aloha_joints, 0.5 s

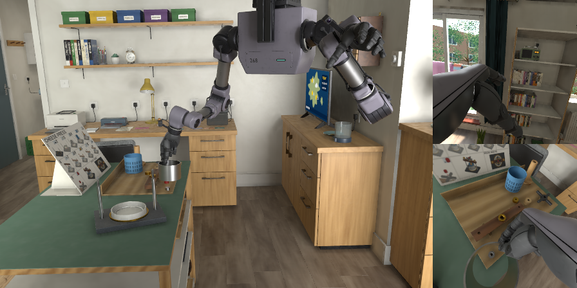R joints -30 22 117 -1 -86 137, 270 -423 134, 41 19 -89, -43 -82 -37, 0, tips 14 40 124, 21 50 125, 5 53 125, -12 43 56, -28 40 51. L joints 19 37 126 2 -74 80, 566 430 598, 79 -15 -59, -46 -78 -42, 96, tips 15 12 123, 26 -105 124, 5 -106 125, -16 -106 122, -40 -102 103. Torso joints 803. Base. Camera 1483 656 607, -81 -53 -24, -54 84 -2
[0.335, 0.654, 2.206, 0.029, -1.297, 1.398, 1.00, 0.015, 0.012, 0.123, 0.026, -0.105, 0.124, 0.005, -0.106, 0.125, -0.016, -0.106, 0.122, -0.040, -0.102, 0.103, -0.516, 0.385, 2.044, -0.023, -1.499, 2.388, 0.00, 0.014, 0.040, 0.124, 0.021, 0.050, 0.125, 0.005, 0.053, 0.125, -0.012, 0.043, 0.056, -0.028, 0.040, 0.051, 0.803, 0.000, 0.000, 0.000]

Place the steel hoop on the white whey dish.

[0.332, 0.653, 2.208, 0.029, -1.296, 1.400, 1.00, 0.015, 0.012, 0.123, 0.026, -0.105, 0.124, 0.005, -0.106, 0.125, -0.016, -0.106, 0.122, -0.040, -0.102, 0.103, -0.522, 0.398, 2.051, -0.010, -1.497, 2.397, 0.00, 0.022, 0.073, 0.106, 0.019, 0.034, 0.117, 0.005, 0.037, 0.115, -0.012, 0.043, 0.056, -0.027, 0.040, 0.051, 0.803, 0.023, 0.060, -0.075]
